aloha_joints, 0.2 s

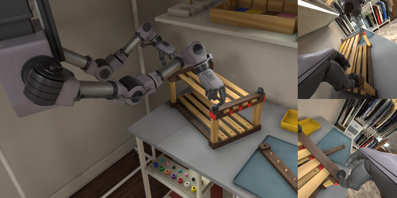R joints 54 -19 47 -49 -100 82, 661 -184 260, 0 0 -100, 23 -97 0, 39, tips 15 20 125, 23 73 126, 5 74 125, -11 40 66, -27 37 60. L joints 42 8 82 44 -94 -44, 647 214 260, 9 -13 -99, -56 81 -16, 39, tips 15 -20 125, 23 -73 126, 5 -74 125, -11 -40 66, -27 -38 59. Torso joints 689. Base. Camera 86 -1014 924, 27 80 -54, 92 -38 -11
[0.735, 0.142, 1.432, 0.774, -1.637, -0.768, 0.40, 0.015, -0.020, 0.125, 0.023, -0.073, 0.126, 0.005, -0.074, 0.125, -0.011, -0.040, 0.066, -0.027, -0.038, 0.059, 0.937, -0.331, 0.823, -0.853, -1.737, 1.436, 0.41, 0.015, 0.020, 0.125, 0.023, 0.073, 0.126, 0.005, 0.074, 0.125, -0.011, 0.040, 0.066, -0.027, 0.037, 0.060, 0.689, 0.000, 0.000, 0.000]

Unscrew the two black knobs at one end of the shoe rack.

[0.737, 0.138, 1.425, 0.766, -1.638, -0.771, 0.41, 0.015, -0.020, 0.125, 0.023, -0.074, 0.126, 0.005, -0.074, 0.125, -0.011, -0.040, 0.066, -0.027, -0.038, 0.060, 0.937, -0.330, 0.818, -0.851, -1.733, 1.440, 0.41, 0.015, 0.020, 0.125, 0.023, 0.074, 0.126, 0.005, 0.074, 0.125, -0.011, 0.040, 0.066, -0.027, 0.038, 0.060, 0.688, 0.000, 0.000, 0.000]
